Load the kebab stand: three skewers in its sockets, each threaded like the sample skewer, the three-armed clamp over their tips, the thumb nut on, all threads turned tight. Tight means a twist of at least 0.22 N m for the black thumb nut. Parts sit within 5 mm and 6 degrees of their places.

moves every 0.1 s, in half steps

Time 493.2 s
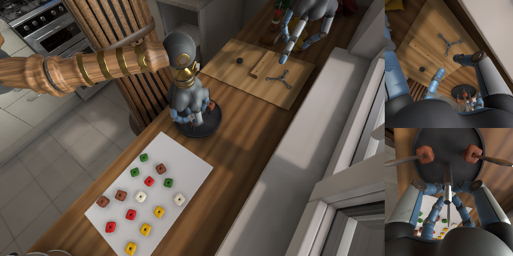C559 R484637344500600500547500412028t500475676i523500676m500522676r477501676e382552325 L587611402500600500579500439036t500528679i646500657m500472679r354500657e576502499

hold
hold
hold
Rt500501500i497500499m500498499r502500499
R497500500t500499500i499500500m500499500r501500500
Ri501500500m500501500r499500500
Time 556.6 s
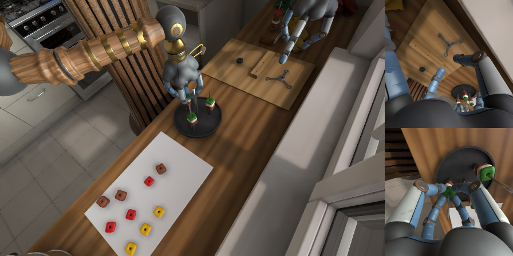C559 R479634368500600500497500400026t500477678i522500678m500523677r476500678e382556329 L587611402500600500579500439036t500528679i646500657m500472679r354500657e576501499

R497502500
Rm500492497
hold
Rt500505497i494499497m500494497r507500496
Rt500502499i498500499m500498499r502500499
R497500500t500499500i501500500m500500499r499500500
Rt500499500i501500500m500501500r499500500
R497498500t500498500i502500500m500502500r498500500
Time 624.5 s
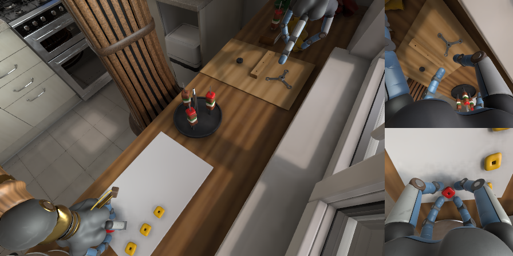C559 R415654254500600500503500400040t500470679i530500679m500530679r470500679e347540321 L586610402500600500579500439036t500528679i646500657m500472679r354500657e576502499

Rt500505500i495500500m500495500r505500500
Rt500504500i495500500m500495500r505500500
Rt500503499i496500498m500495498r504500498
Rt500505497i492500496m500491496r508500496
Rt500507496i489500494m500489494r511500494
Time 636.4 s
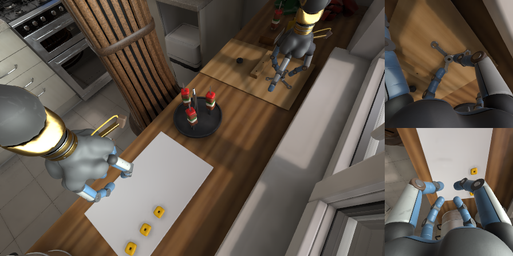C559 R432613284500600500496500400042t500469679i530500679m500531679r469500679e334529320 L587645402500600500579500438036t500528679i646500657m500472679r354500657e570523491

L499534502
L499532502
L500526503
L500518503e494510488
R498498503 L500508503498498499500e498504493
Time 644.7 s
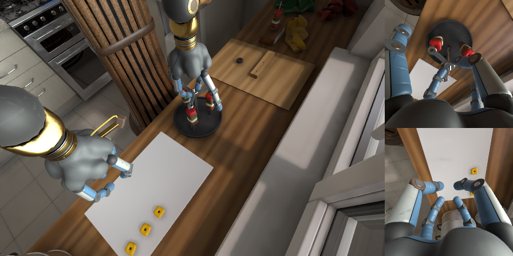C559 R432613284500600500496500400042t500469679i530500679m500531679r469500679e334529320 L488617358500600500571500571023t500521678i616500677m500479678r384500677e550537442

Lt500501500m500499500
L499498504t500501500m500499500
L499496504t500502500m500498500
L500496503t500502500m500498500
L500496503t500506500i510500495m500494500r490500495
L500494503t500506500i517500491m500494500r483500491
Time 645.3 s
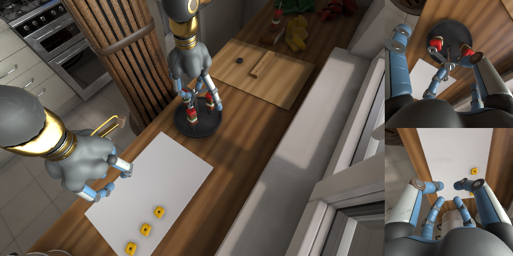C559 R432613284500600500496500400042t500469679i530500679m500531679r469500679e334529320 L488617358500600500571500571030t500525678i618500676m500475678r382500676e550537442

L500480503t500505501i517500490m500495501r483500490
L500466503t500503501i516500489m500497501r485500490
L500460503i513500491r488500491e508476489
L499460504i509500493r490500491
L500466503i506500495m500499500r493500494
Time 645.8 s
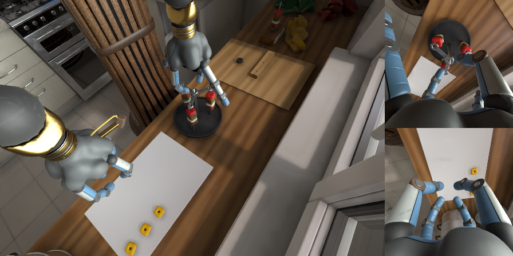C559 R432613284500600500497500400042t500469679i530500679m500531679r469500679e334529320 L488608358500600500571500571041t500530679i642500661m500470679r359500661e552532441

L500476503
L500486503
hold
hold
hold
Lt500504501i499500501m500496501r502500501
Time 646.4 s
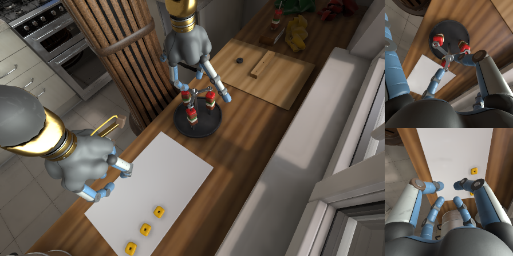C559 R432613284500600500496500400042t500469679i530500679m500531679r469500679e334529320 L488605358500600500571500571042t500531679i645500658m500469679r354500658e552531441

Lt500523506i491500507m500477506r510500508
Lt500545507i478500515m500449506r522500515
Lt500560502i470500518m500436501r530500517
Lt500550495i474500513m500444494r526500513
Lt500533493i484500507
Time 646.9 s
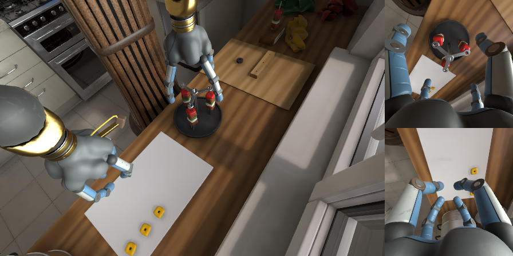C559 R432613284500600500496500400042t500469679i530500679m500531679r469500679e334529320 L488605358500600500571500571181t500599682i614500677m500398682r387500677e552531441

Lt500517495
Lt500508497i498500501
hold
L503498510498498499500t500488499i495500500m500504499r506500500
L515498523498490499500t500485500i489500500m500510499r511500500
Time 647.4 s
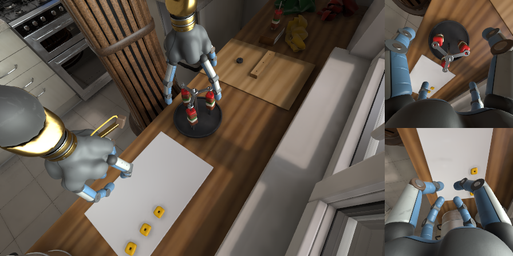C559 R432613284500600500496500400042t500469679i530500679m500531679r469500679e334529320 L489605359500600500569500572190t500603679i606500679m500394679r394500679e553531441

L529500541500482500500i488500500m500511500r512500500
L542500561500472500500t500494500i488500500m500512500r512500500
L550500571500466500500t500495500i488500500m500512500r512500500e528516577
L553498573500466500500t500496500i488500500m500512500r512500500e527512582
L554500575502466501500t500495500i488500500m500512500r512500500e523512584
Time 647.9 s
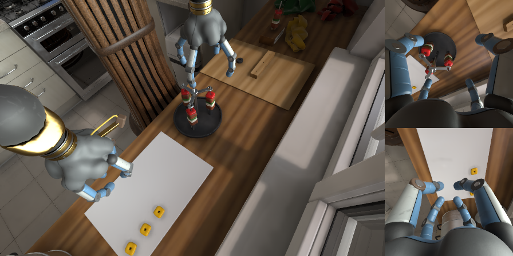C559 R432613284500600500497500400042t500469679i530500679m500531679r469500679e334529320 L501605377500600499546501589159t500591679i586500679m500413679r414500679e559535461

L552504575502464501500t500494500i488500500m500512500r512500500e519512586
L551510572503464500500t500492500i488500500m500512500r512500500e512516585
L550514571501464498500t500491500i488500500m500512500r512500500e506518586
L548518570500464500500t500491500i488500500m500512500r512500500
L548522570502466501500t500491500i488500500m500512500r512500500
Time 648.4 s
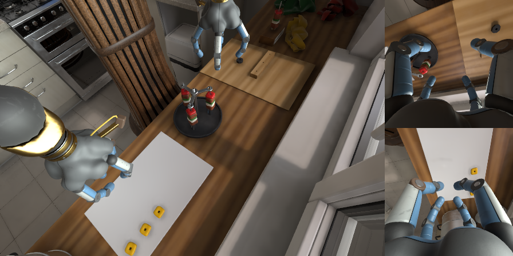C559 R432613284500600500496500400042t500469679i530500679m500531679r469500679e334530320 L515609396500600499512501599127t500578679i568500679m500431679r432500679e562540488

L548528567503466500500t500491500i488500500m500512500r512500500
L549532565501464498500t500491500i488500500m500512500r512500500
L546536566501464498500t500489500i488500500m500512500r512500500
L544542565500464500500t500488500i488500500m500512500r512500500e478514578
L544546562500464500500t500488500i488500500m500512500r512500500e476512574
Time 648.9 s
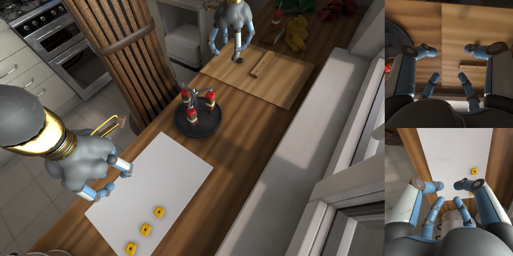C559 R432613284500600500496500400042t500469679i530500679m500531679r469500679e334529320 L528620414500600499478501597092t500561679i550500679m500450679r450500679e557545513

L544548562501466498500t500488500i488500500m500512500r512500500
L542550561501466498500t500488500i487500500m500512500r512500500
L542552561500464500500t500488500i487500500m500512500r512500500
L542550561500464500500t500488500i494500500m500511500r507500500
L542548558500466500500t500488500i494500500m500506500r505500500
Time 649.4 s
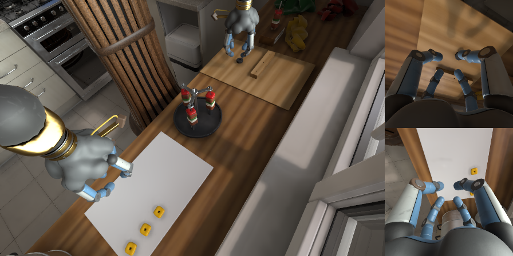C559 R432613284500600500496500400042t500469679i530500679m500531679r469500679e334529320 L540634430500600500446500584055t500542679i534500679m500467679r466500679e547550533

L535544550500470500500t500488500m500504500r504500500
L524540538501474498500t500498499i494500498m500505498r505500498
L515532523501482498500t500499500i499500500m500501500r501500500
L507524510t500499500i499500500m500501500r501500500
L500518503500498500500t500493498i493500497m500506497r506500497
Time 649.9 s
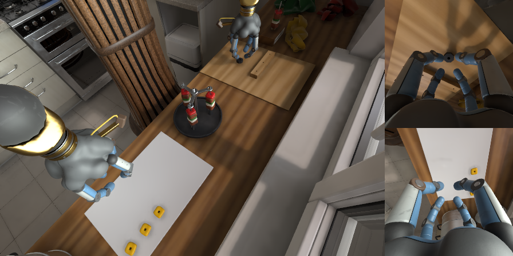C559 R432613284500600500496500400042t500469679i530500679m500531679r469500679e334529320 L545643437500600500433500574044t500534679i530500679m500470679r469500679e540553540

Lt500499500i501500500m500499500r501500500
Lt500500501i501500500m500499500
Lt500497499i496500499m500504499r504500499
Lt500498500i502500501m500498501r498500501
hold
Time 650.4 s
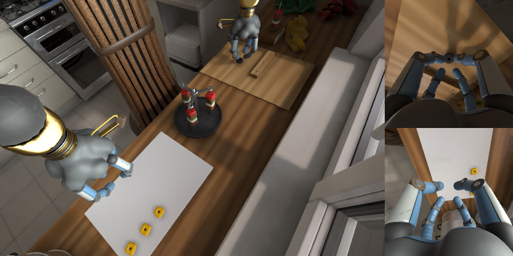C559 R432613284500600500496500400042t500469679i530500679m500531679r469500679e334529320 L545644437500600500432500574038t500530678i528500678m500472678r472500678e539554540

hold
L497500500
hold
hold
hold
L499520502500498500500
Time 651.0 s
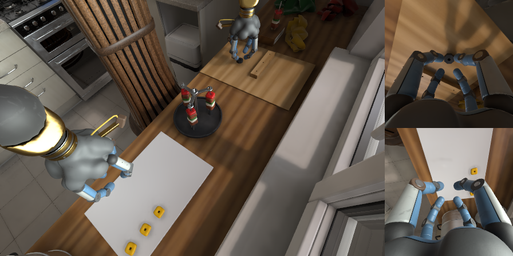C559 R432613284500600500496500400042t500469679i530500679m500531679r469500679e334529320 L545644437500600500433500574042t500531679i530500679m500470679r470500679e539554540

L499538502500496500500
L499538502
L499530502
L499516502
L499504502
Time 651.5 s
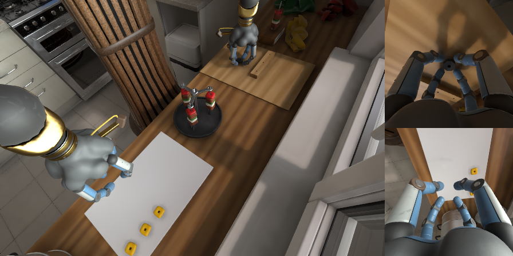C559 R432613284500600500496500400042t500469679i530500679m500531679r469500679e334529320 L545653437500600500431500573042t500531679i530500679m500470679r469500679e537557538

hold
hold
Lt500496500i495500500m500505500r505500500
hold
Lt500496500i495500500m500505500r505500500
Lt500496500i495500500m500505500r505500500
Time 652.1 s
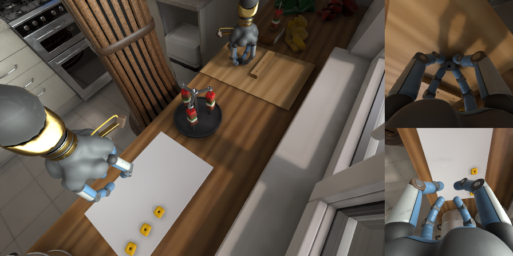C559 R432613284500600500496500400042t500469679i530500679m500531679r469500679e334529320 L545653437500600500431500573032t500527679i526500679m500474679r474500679e537557538

Lt500496500
Lt500499500i497500499m500503499r503500499
Lt500497498i493500496m500506496r507500496
Lt500496497i492500495m500508495r508500495
L499488502500498500500t500495497m500507497r508500496
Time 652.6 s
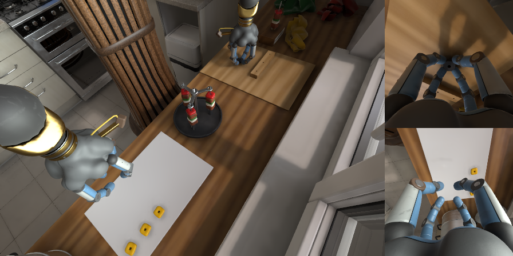C559 R432613284500600500496500400042t500469679i530500679m500531679r469500679e334529320 L545653437500600500431500572027t500525678i523500678m500478678r476500678e537557538

L497466500500496500500m500506497
L490452490498488499500
L477452471500476500500e499514477
L464454454500470500500t500495498i492500497m500507497r509500496
L455454443500468500500t500494497i490500496m500508496r510500495
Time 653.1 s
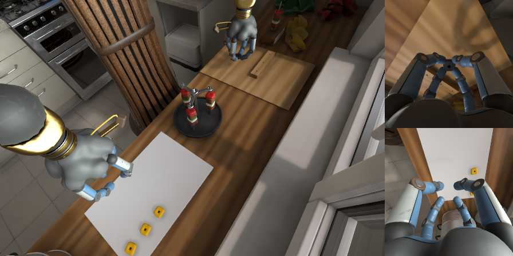C559 R432613284500600500496500400042t500469679i530500679m500531679r469500679e334529320 L539640429500600500419500558027t500524678i523500678m500478678r477500678e537560535

L452454437500464500500i490500495m500509496r511500495
L450454436500464500500
L452456437501464498500
L452456437501464498500e483538421
L450456439500466500500e513510421
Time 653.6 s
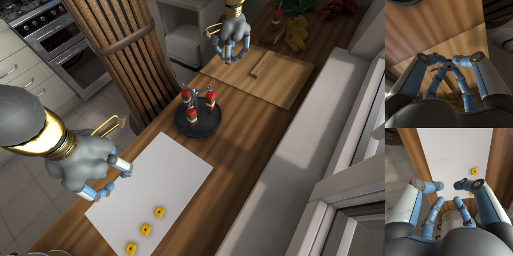C559 R432613284500600500496500400042t500469679i530500679m500531679r469500679e334529320 L527629413500600500404500529027t500524678i523500678m500478678r477500678e531572516

L450456439500466500500e543482420
L452454437498466499500e555466414
L450454436497464500500e556458410
L448456435499464502500e554452403
L448458435499466502500e549446399
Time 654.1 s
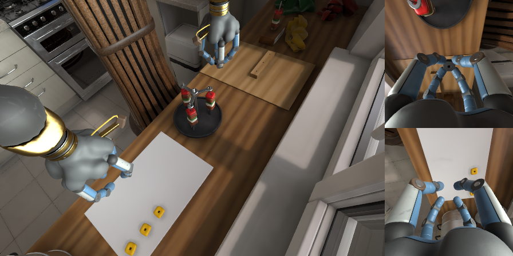C559 R432613284500600500497500400042t500469679i530500679m500531679r469500679e334529320 L512616392501600501400501492027t500524678i523500678m500478678r477500678e545563492

L450462433497466500500e539448400
L450466433497464500500e525454402
L450472433499464502500e505468405
L450476433499464502500e484490414
L452482437497466500500e468506425
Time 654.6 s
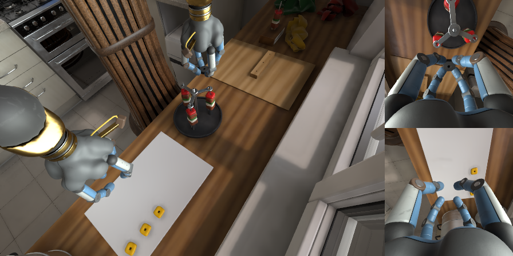C559 R432613284500600500496500400042t500469679i530500679m500531679r469500679e334530320 L498608373500600501409501459027t500524678i523500678m500478678r477500678e549553464

L454488444497470500500e463510436
L463492453497474500500e467506446
L472496464497480500500e475504459
L482498477497486500500
L489498487497492500500
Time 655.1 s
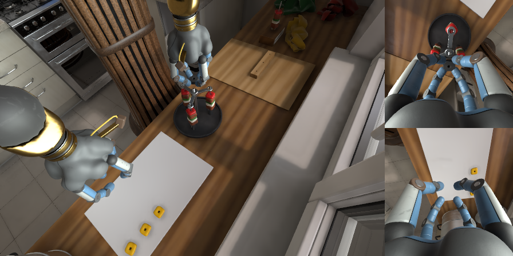C559 R432613284500600500496500400042t500469679i530500679m500531679r469500679e334529320 L489606361500600500419500441027t500524678i523500678m500478678r477500678e541555451

L494498495498496499500
hold
hold
L500498503499500502500
hold
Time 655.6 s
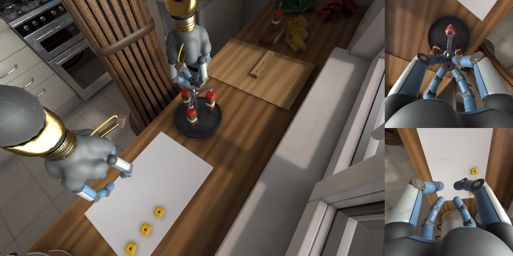C559 R432613284500600500496500400042t500469679i530500679m500531679r469500679e334529320 L489606361500600500420500440027t500524678i523500678m500478678r477500678e540555450

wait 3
Lt500494497i490501495m500508496r511501494
hold
L502498504
hold
L501498506
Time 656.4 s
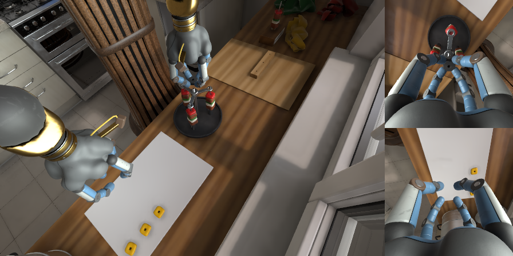C559 R432613284500600500496500400042t500469679i530500679m500531679r469500679e334529320 L489606361500600500420500441027t500524678i523500678m500478678r477500678e540555450

hold
hold
hold
L500500497
L499502494
L499502492
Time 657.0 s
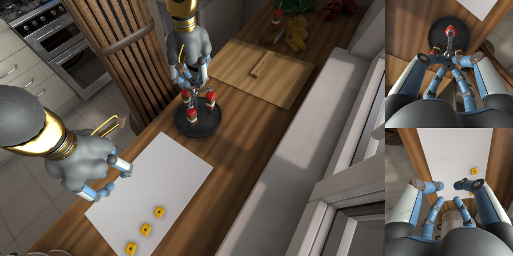C559 R432613284500600500496500400042t500469679i530500679m500531679r469500679e334529320 L489607360500600500420500441027t500524678i523500678m500478678r477500678e540555450

L499504492
L499506494
L500506497
L500506500
L500508503
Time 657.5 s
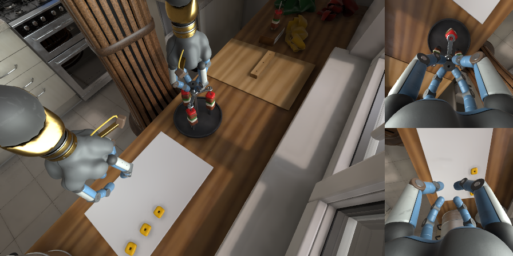C559 R432613284500600500496500400042t500469679i530500679m500531679r469500679e334529320 L489609358500600500420500441027t500524678i523500678m500478678r477500678e539556448

L500510503
L500510503
L500510503
L499508504e502496497
L499502504
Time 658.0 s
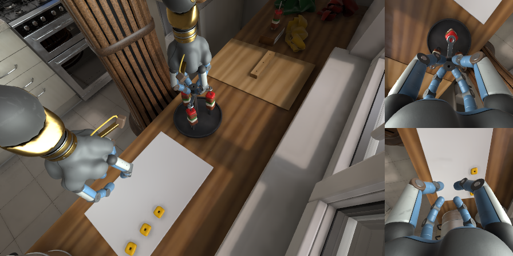C559 R432613284500600500496500400042t500469679i530500679m500531679r469500679e334529320 L489612358500600500420500441027t500524678i523500678m500478678r477501678e538556449

hold
hold
L499498504500528500500
L499498504500558500500
L500498503500582500500e529456481
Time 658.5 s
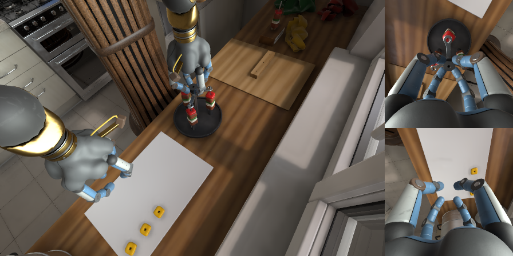C559 R432613284500600500496500400042t500469679i530500679m500531679r469500679e334529320 L489612358500600500409500459027t500524678i523500678m500478678r477501678e540554448

L499498504500598500500
L499498504500602500500e531444478
L499498504500600500500
L499498504500600500500e523448479
L501498506502600501500
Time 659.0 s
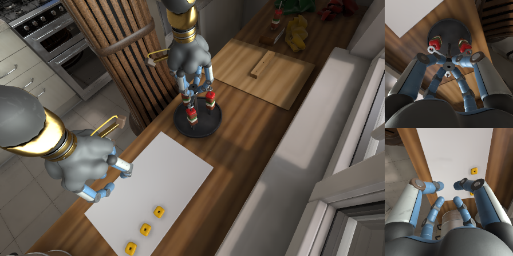C559 R432613284500600500496500400042t500469679i530500679m500531679r469500679e334529320 L489612358501600499414501550027t500524678i523500678m500478678r477500678e549539443

L501498506502600501500e518450479
L501498506500600500500
L501498506500600500500e513454479
L501498506501600498500
L501500506501600498500e507456478
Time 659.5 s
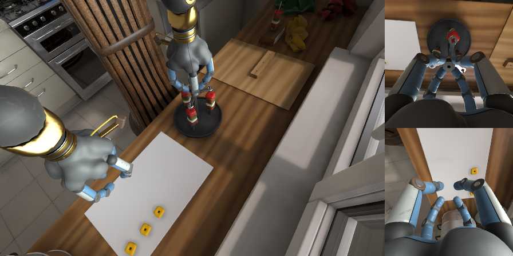C559 R432613284500600500496500400042t500469679i530500679m500531679r469500679e334529320 L488612358501600499492501600027t500524677i523499678m500477678r477500678e553526439

L501500506502600501500
L501498506502600501500e504460481
L501498506500598500500
L501500506501596498500e501462481
L502500504501596498500t500494497i490503495r510501495
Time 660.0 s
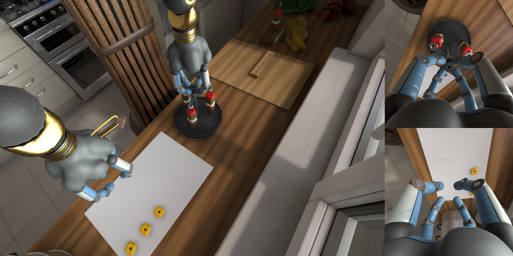C559 R432613284500600500496500400042t500469679i530500679m500531679r469500679e334529320 L488612358500600500576500565027t500523677i523499678m499477678r477500678e555515434

L502498504500594500500e499466482
L504498505500594500500
L502500504500596500500
L502500504501596498500e496468482
L502498504501596498500
